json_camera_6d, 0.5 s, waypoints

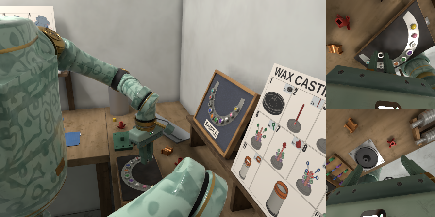R 32 298 402, -1 92 39, -6 39 -92, 110. L -56 169 881, -1 92 39, -65 29 -70, 17. Base. Camera 1394, 1 -92 -39
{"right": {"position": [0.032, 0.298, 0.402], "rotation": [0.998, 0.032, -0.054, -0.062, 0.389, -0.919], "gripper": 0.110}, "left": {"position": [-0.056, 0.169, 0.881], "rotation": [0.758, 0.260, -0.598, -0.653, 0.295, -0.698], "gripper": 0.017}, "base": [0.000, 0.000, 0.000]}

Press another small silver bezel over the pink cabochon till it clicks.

{"right": {"position": [0.032, 0.299, 0.402], "rotation": [0.998, 0.031, -0.054, -0.062, 0.390, -0.919], "gripper": 0.110}, "left": {"position": [-0.057, 0.213, 0.794], "rotation": [0.757, 0.256, -0.601, -0.653, 0.292, -0.699], "gripper": 0.000}, "base": [0.000, 0.000, 0.000]}
